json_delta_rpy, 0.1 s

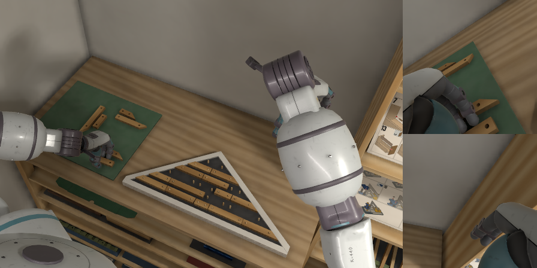R 716 60 568, 0 0 -100, 100 0 0, 119, tips 21 -14 152, 30 130 154, 6 130 155. L 411 618 35, -1 0 -100, -87 -49 1, 30, tips 21 -33 153, 34 -83 154, 9 -83 155. Base. Camera 54 -342 1391, 41 48 -78, 78 -62 3

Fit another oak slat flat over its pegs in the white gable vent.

{"left": {"position": {"x": -0.5, "y": 0.0, "z": 0.0}}}
